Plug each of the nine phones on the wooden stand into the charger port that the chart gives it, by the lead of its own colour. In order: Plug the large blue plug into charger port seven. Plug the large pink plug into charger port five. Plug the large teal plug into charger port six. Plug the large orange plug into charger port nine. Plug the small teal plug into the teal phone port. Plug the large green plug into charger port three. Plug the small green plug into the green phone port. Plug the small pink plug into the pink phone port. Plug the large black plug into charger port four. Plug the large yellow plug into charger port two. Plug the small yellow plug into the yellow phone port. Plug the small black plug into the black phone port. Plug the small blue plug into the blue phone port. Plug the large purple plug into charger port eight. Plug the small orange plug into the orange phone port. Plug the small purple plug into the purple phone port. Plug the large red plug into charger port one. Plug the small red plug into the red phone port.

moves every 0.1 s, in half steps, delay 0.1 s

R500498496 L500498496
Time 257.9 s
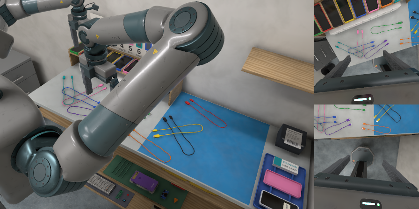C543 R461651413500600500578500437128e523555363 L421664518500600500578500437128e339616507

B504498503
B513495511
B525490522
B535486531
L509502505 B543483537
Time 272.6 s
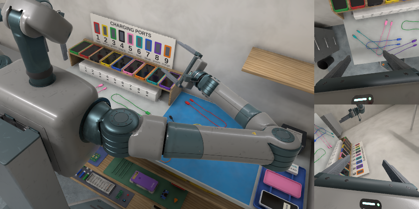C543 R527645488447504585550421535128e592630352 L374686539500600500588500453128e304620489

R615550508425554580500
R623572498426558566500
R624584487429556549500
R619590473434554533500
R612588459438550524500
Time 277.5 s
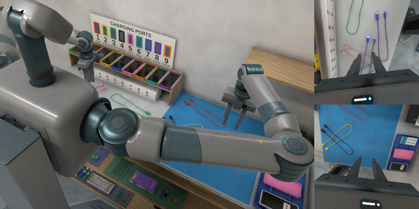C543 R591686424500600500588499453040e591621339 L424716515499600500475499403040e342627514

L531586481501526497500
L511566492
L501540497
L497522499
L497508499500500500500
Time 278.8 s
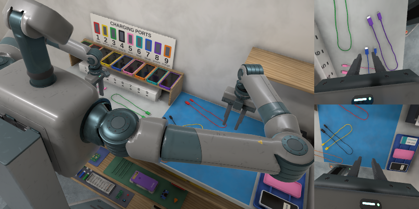C543 R591687424500600500588499453040e591621339 L432734511499600500454500411040e353637517

hold
hold
hold
L496520500500502500488
L495540498500506500485
L495552498
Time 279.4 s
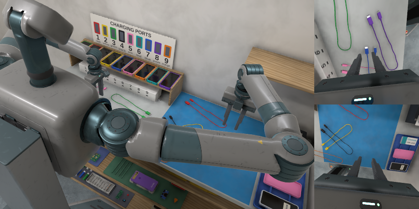C543 R591687424500600500588499453040e591621339 L432735511499600500453500411035e353637517

L496550497
L497542499502502499500
L496534497
L497520499
L497510499
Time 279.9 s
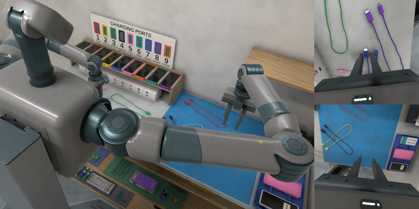C543 R591687424500600500588499453040e591621339 L431745511499600500451500413025e354643517

hold
hold
hold
L497502499e505496502
L497500499
L497498499
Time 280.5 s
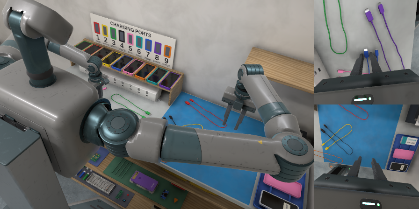C543 R591687424500600500588499453040e591621339 L431746511500600500451500413025e354643517

hold
hold
L497498499500500500475
hold
hold
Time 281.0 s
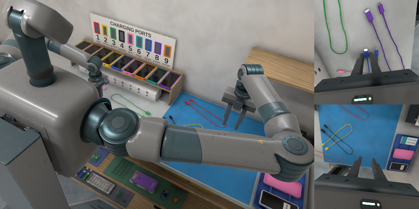C543 R591687424500600500588499453040e591621339 L431746511499600500451500413015e354643517

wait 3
L499476498
L502450499500494500500
L513412502500474500500
L527392508500452500500
L546394514500426500500e531454511
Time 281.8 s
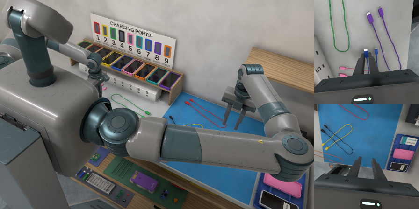C543 R591687424500600500588499453040e591621339 L432739511499600500455500411015e353639517

R497498499 L560414516500410500500e548462513
L572446521500400500500e564480514
L576472524500396500500e575494513
L578490524500394500500
L580496523502394499500
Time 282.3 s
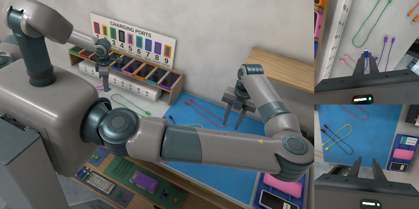C543 R591687424500600500588499453040e591621339 L445722515499600500519500402015e363632519

L580498523502394499500
L577504527502398499500e578516502
L572526542501418497500e579524499
L565552554501442497500
L548572556501468497500
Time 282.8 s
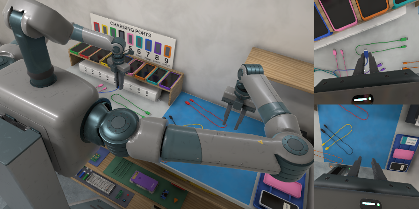C543 R591686424500600500588499453040e591621339 L462723521499600499581501441015e380635520

L531578549
L516570535
L507554521
L503534510
L500518504
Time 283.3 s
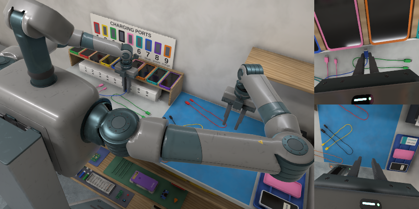C543 R591687424500600500588499453040e591621339 L470738531499600499589500454015e389645519

L498506501
hold
hold
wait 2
L498496501
L500494504
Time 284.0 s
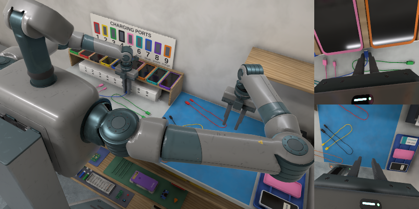C543 R591687424500600500588499453040e591621339 L470741532500600500588500453015e390647518

L501494506
L502496508
L502498508
L504498507
L505498509502500499500
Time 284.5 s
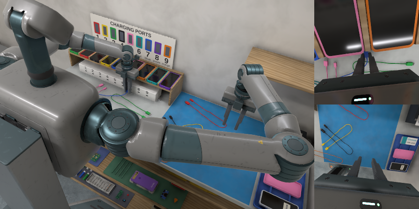C543 R591687424500600500588499453040e591621339 L471740533500600500588500453015e391646518

L504498512
L505498513
L504498516
L505498518
L506498520
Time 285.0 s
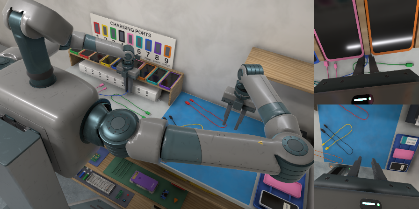C543 R591686424500600500588499453040e591621339 L472740534499600499588500453015e392647518

L505498518504498498500
hold
L498498505e503490501
L496498502e498492501
L495498498
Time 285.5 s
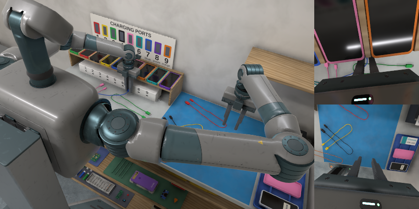C543 R591686424500600500588499453040e591621339 L472740535499600499589500454015e393647518

L494498497
hold
hold
L495498496
hold
hold
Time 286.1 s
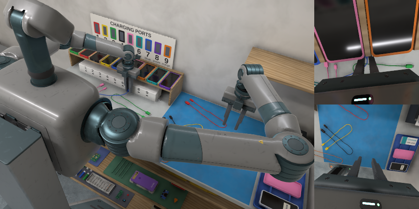C543 R591687424500600500588499453040e591621339 L472740535500600501589500454015e392646518

L494498497498500501512
hold
hold
L496498497
hold
L499498498
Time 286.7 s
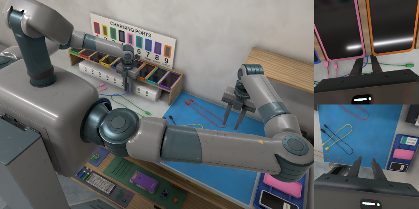C543 R591686424500600500588499453040e591621339 L472740535500600500589500454027e392646518

hold
hold
hold
L495474496
L494446492
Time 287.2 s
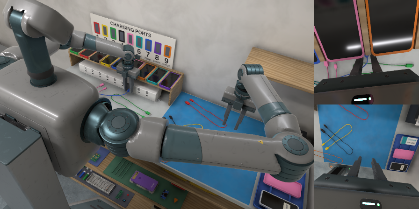C543 R591687424500600500588499453040e591621339 L472740535500600500589500454027e392646518

L490404485
L485378476e476430510
L477358474
L463358477500502500504
L432386500498506501500
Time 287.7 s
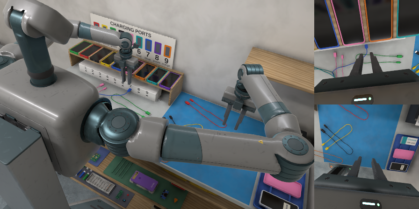C543 R591687424500600500588500453040e591621339 L470718531500600500589500454027e387635520

L397422527498508501504
L369460551498510501500e389476495
L356482562498512501503e386486490
Re500496504 L354494566498512501500e389492486
L361500566499512503500
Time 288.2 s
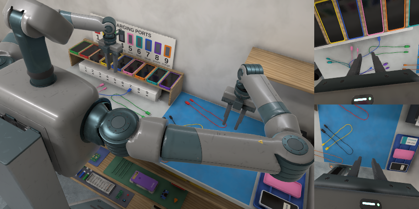C543 R591687424500600500588500453040e591621339 L446705539500600500585500448038e366625520

L386512567501510502500
L420532562501508502500
L455564544
L481592524500502500503
L494610505e512552501
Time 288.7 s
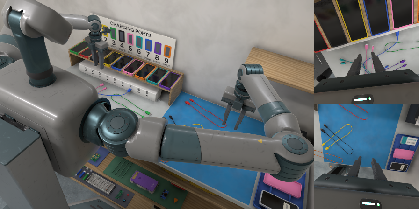C543 R591686424500600500588499453040e591620339 L427712552499600499582500443038e351628517

L497612499e516552501
L496596497e519544501
L496574497
L497544499
L499522498
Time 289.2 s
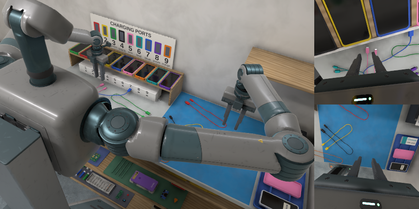C543 R591687424500600500588499453040e591620339 L427733552500600499582500442041e353638517

hold
hold
hold
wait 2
L499508498500508500491
L501522497500514500484
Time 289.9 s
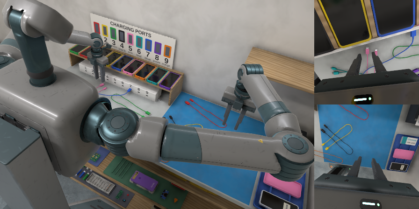C543 R591687424500600500588499453040e591620339 L427735552500600500582500442041e354640517

L503536496500518500500
L503542496500518500500
L500542496500514500500
L499534498
L499522498
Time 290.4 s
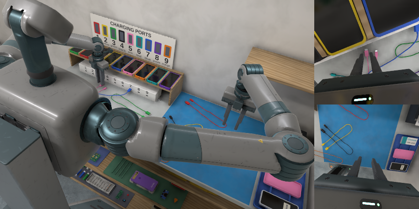C543 R591687424500600500588499453040e591620339 L427742552499600499575500433025e356644517

L497510499
hold
hold
L499498498502500499475
hold
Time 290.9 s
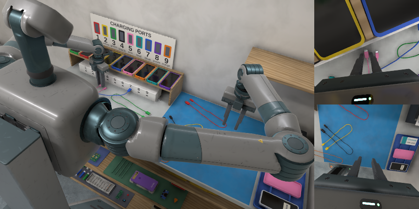C543 R591687424500600500588499453040e591620339 L427745552500600500574500433025e356645517

L497498499500500500500
hold
hold
hold
L499476498
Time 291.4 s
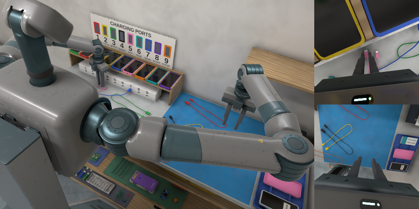C543 R591687424500600500588499453040e591620339 L427745552500600500574500433015e356645517

L502450495500498500500
L514420479500490500500e496460505
L534408462500478500500e506452508
L567430447500466500500e538468512
L590470444498458501500e568492514
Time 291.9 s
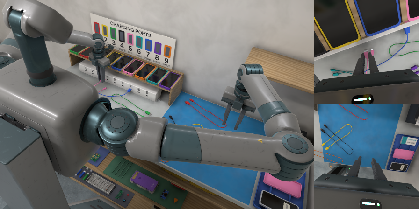C543 R591686424500600500588499453040e591620339 L431732548500600501579500439015e355640517

L581514469498468501500
L555542501500482500500
L525550518
L508546516
L502530508
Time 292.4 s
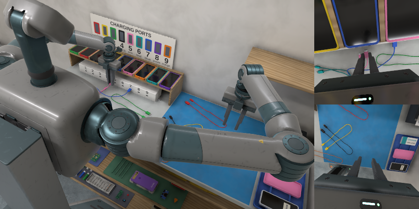C543 R591687424500600499588499453040e591620339 L445737545499600500589501453015e368643519

L499516503
hold
hold
hold
hold
hold
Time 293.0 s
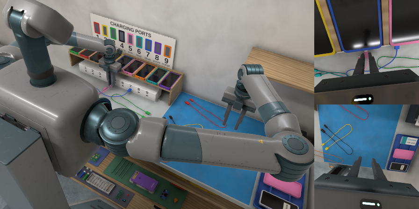C543 R591687424500600500588499453040e591620339 L445740546499600500588501453015e369644519

L499498503
L503496505499500498500
L505496509
L505498509
L502498508
L502498508
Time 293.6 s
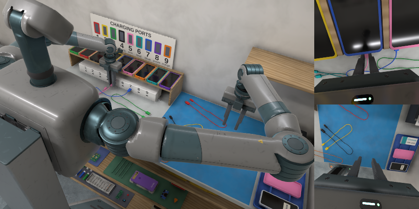C543 R591687424500600500588499453040e591620339 L446739547500600500588500453015e370644519

L502498508
L506498511
L507498512
L506498515
L507500517
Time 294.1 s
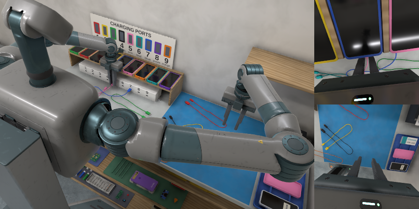C543 R591686424500600500588499453040e591620339 L447739548499600499588500453015e371645519

L508500519
hold
hold
L501500506
L498500501
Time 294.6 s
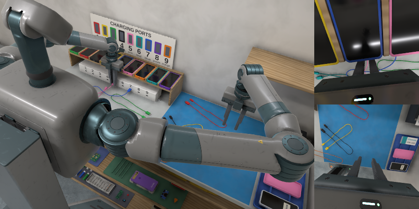C543 R591686424500600500588499453040e591620339 L447739549499600498588500453015e373645519

L496500497
L495498496
L495498496
R496496497
hold
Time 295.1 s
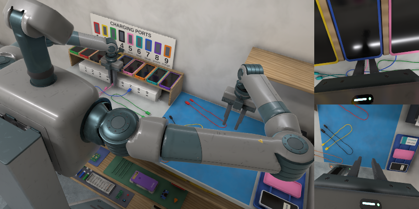C543 R591687424500600499588499453040e591620339 L447739549500600500588500453015e372645519

hold
L495498496500500500512
hold
hold
hold
hold
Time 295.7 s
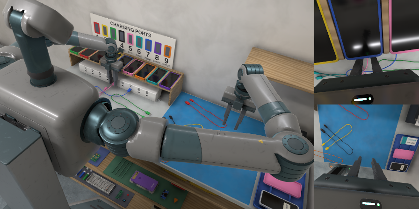C543 R591686424500600500588499453040e591620339 L447739549500600500588500453027e371645519

hold
L495474496
L489444488500498500500e488468504
L471408470500490500500e461446503
L445396459500478500503e431436498
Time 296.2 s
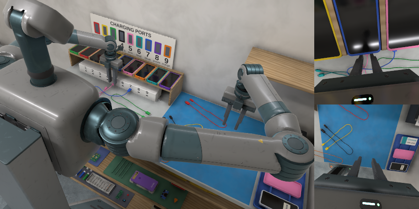C543 R591686424500600499588499453040e591620339 L445732547500600500589500455027e368640519

L406416475500448500500
L372450502498416501506
L350480524498394501500
L344494534498386501504
L345500536500384500500e394498461
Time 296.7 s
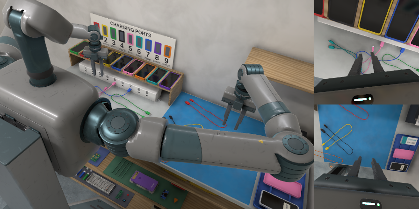C543 R591686424500600500588500453040e591620339 L423721547500600500600500504035e349634516

L348498537500384500503e402492459
L348498537500384500500
L350502538500388500500
L366528532500400500500
L390556526500418500500
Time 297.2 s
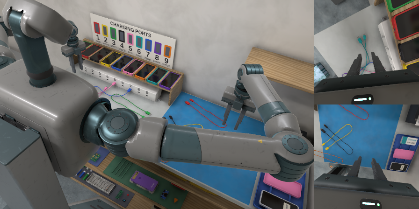C543 R591686424500600500588500453040e591620339 L388722556500600500556500583038e323633505

L430570517501446502500
L463566508501472502500
L488544502
L497522499
hold
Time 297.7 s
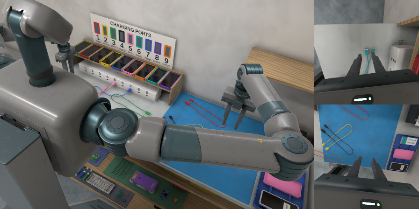C543 R591686424500600499588499453040e591620339 L379734558500600500534501594038e321638503

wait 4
L499498498
hold
L501498497
hold
hold
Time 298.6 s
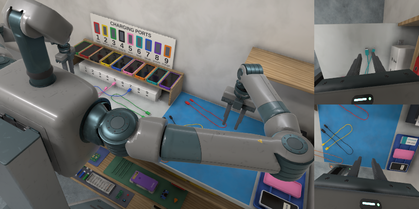C543 R591686424500600500588499453040e591620339 L379734558500600500535500594038e321638503

L485504506500504500483e504496503
L472514510500506500500
L472532510
L482550505
L494554501500502500500
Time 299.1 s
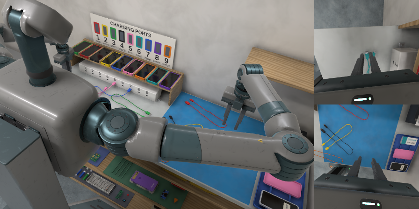C543 R591686424500600500588499453040e591620339 L376738560500600500537500593021e320638503

L500546500
L499528498
L501512497
L510500493
L519498490
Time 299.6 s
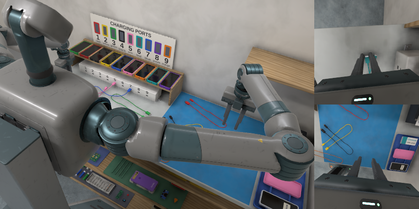C543 R591686424500600499588499453040e591620339 L375746560499600500538501593021e323642503

L527498488
L526498489
L518498491
hold
hold
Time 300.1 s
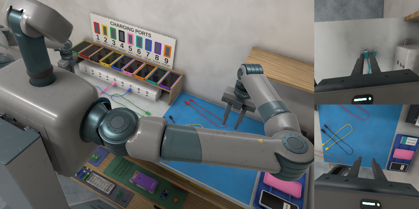C543 R591686424500600500588499453040e591620339 L380746558499600500538500593021e324643504

hold
L499498498500500500479
hold
hold
hold
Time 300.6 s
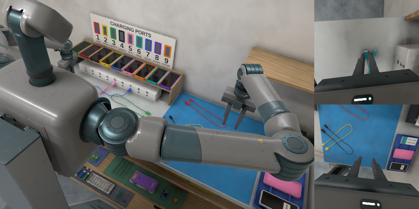C543 R591686424500600500588499453040e591620339 L380746558499600500538501593015e324643504

hold
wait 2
L506482486500508500500
L515466469500520500500
L529450444500538500500e483474493
L542444421500554500500e483472493
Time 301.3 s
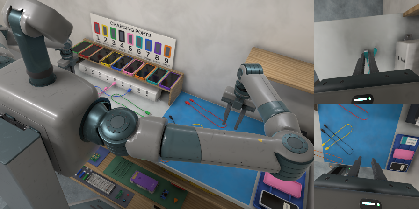C543 R591686424500600499588499453040e591620339 L382742555499600500544500590015e323642504

L550440406499564498500e486472494
L552438401497568499500
L553438400497570499500
L559440406498570501500
L582446432498574501500
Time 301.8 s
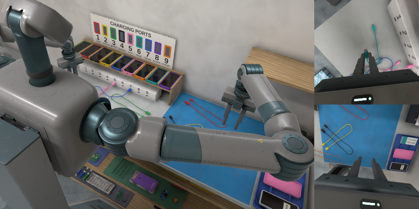C543 R591686424500600499588499453040e591620339 L393729535500600501581500559015e319636502

L611454462498578501500
L636468483498578501500e615488564
L648482494498576501500
L651492495500574500500
L651496495499572498500
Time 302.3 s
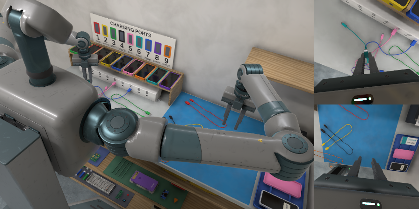C543 R591687424500600499588499453040e591620339 L419722529499600500600501506015e336633511

L650500493499570498500
L646504498499568498500e647508531
L627526519501554497500e633514521
L602548539501536497500e614530510
L567568551501518497500e582544502
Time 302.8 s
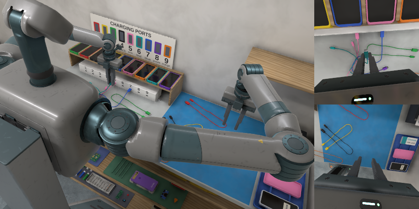C543 R591687424500600500588499453040e591620339 L450724530499600499591501458015e366635520

L539576549
L517570536504502498500
L506556524
L501534511
L498518505
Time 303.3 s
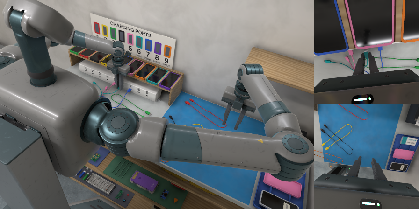C543 R591686424500600500588499453040e591620339 L458739538499600500588500453015e379644519

hold
hold
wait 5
L496498500
hold
hold
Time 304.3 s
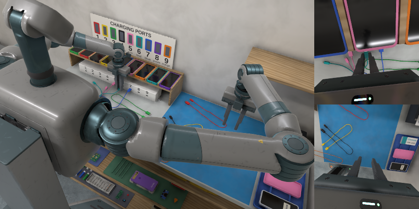C543 R591687424500600500588499453040e591620339 L458740539499600500588500453015e380645519

hold
L496498502
L498496505
L499496507499500498500
L502496508
L502498508
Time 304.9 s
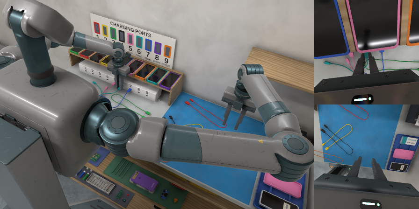C543 R591686424500600500588499453040e591620339 L458740540500600500588500453015e380645519

L502498508
L503498510
L506498511
L507498514
L508498519
